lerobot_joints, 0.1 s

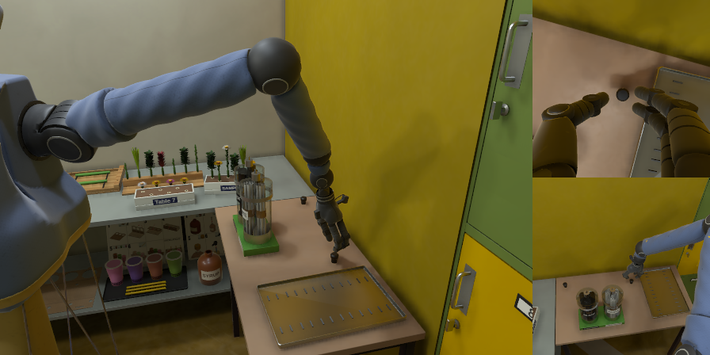R joints 25 113 -71 102 -36 0 -121, 337 -952 846, 12 -20 -97, -86 -51 0, 40, tips 0 -32 177, 15 31 178, -15 30 178. Torso joints 713. Base. Camera -865 -853 1603, 91 10 -39, 11 -99 -2
{"j1.pos": 25.0, "j2.pos": 113.2, "j3.pos": -70.8, "j4.pos": 102.5, "j5.pos": -36.2, "j6.pos": -0.1, "j7.pos": -120.8, "grip.pos": 26, "thumb_x.pos": 0.0, "thumb_y.pos": -32.0, "thumb_z.pos": 176.7, "index_x.pos": 15.2, "index_y.pos": 30.8, "index_z.pos": 178.4, "middle_x.pos": -15.2, "middle_y.pos": 30.2, "middle_z.pos": 178.1, "t1.pos": 712.9, "forward.pos": 0.0, "left.pos": 0.0, "turn_left.pos": 0.0}

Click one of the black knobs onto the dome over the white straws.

{"j1.pos": 25.1, "j2.pos": 112.9, "j3.pos": -71.2, "j4.pos": 102.3, "j5.pos": -35.7, "j6.pos": -0.4, "j7.pos": -120.5, "grip.pos": 26, "thumb_x.pos": 0.0, "thumb_y.pos": -32.1, "thumb_z.pos": 176.6, "index_x.pos": 15.2, "index_y.pos": 30.9, "index_z.pos": 178.3, "middle_x.pos": -15.2, "middle_y.pos": 30.3, "middle_z.pos": 178.0, "t1.pos": 713.2, "forward.pos": 0.1, "left.pos": -0.1, "turn_left.pos": 0.0}
